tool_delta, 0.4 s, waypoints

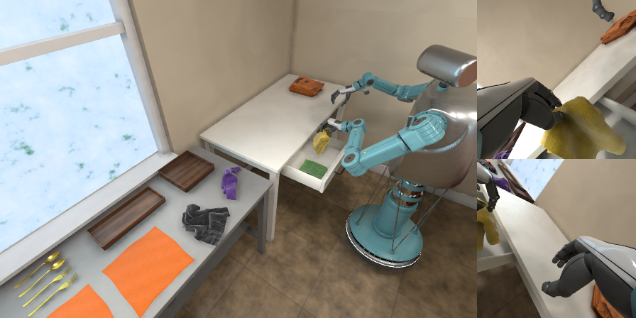R 632 818 1502, -24 97 5, -95 -24 19, 44, tips 15 18 125, 21 76 125, 4 77 125. L 495 883 1275, -37 86 34, 63 51 -59, 1, tips 15 -41 123, 21 -57 125, 4 -56 126. Base. Camera 1759, -3 65 76, 100 4 0

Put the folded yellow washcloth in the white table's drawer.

R500500500500500500499t500500500i500500500m500500500 L498495539519500500499t505466481i498526487m502514493 B500500500
